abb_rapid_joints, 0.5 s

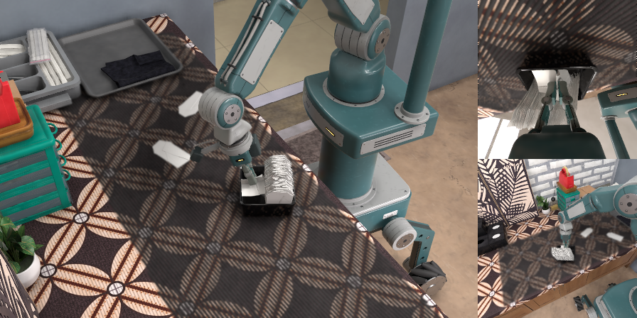R joints -25 34 98 16 60 38, 438 252 65, -28 13 -95, -39 -92 -1, 3. Base. Camera 816 1067 955, -29 -67 -68, -92 40 0
MoveAbsJ [-25.4,33.7,98.4,16.0,60.5,38.5], vmax, fine, tool0;
g_MoveTo 2.8;
Set_base [0.0,0.0,0.0];

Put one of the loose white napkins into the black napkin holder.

MoveAbsJ [-25.4,36.4,99.8,17.1,56.4,36.8], vmax, fine, tool0;
g_MoveTo 5.4;
Set_base [0.0,0.1,0.0];
